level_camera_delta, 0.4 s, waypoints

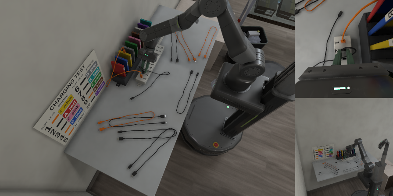R -19 932 674, -22 86 -46, -91 -1 41, 15. Base. Camera 991, 0 89 46, 100 0 0

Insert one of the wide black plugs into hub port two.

R500512500500500500485 B500500500
